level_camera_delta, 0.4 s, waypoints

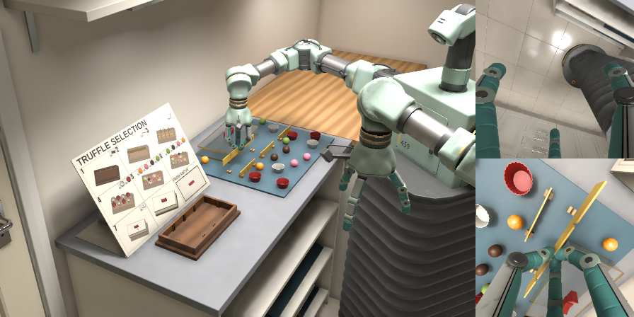R 0 853 1565, 0 100 -1, -87 0 49, 0, tips 0 -8 147, 5 4 146, -6 4 145. L 265 627 891, 0 100 0, -40 0 92, 142, tips 0 82 147, 71 -41 147, -71 -41 147. Base. Camera 1786, 0 50 87, 100 0 0

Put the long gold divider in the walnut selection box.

R449489343498500499510t500518490i481487485m518488486 L499501499500500500500 B500500500
